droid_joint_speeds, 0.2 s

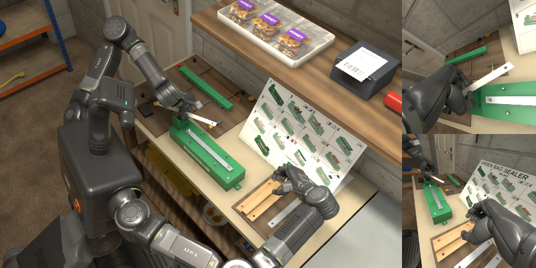R joints 106 65 -81 77 138 -79 -30, 522 -303 950, -28 43 -86, 64 75 17, 35, tips 15 22 124, 21 72 125, 4 72 125, -12 73 122, -28 74 109. L joints 140 31 -108 126 88 -96 125, 435 129 922, -1 0 -100, -81 -58 1, 6, tips 18 -32 107, 18 -60 108, 7 -45 64, -10 -42 57, -21 -42 52. Torso joints 151. Base. Camera -15 -746 2000, 32 55 -77, 86 -51 0

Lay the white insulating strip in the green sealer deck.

[0.00, 0.00, 0.00, 0.00, 0.00, 0.00, 0.00, 0.64, 0.000, 0.000, 0.000, 0.000, 0.000, 0.000, 0.000, 0.000, 0.000, 0.000, 0.000, 0.000, 0.000, 0.000, 0.000, -0.09, -0.58, 0.15, -0.29, -0.07, 0.28, -0.23, 1.00, 0.000, 0.000, 0.000, 0.000, 0.000, 0.000, 0.000, 0.000, 0.000, 0.000, 0.000, 0.000, 0.000, 0.000, 0.000, 0.002, 0.000, 0.000, 0.00]
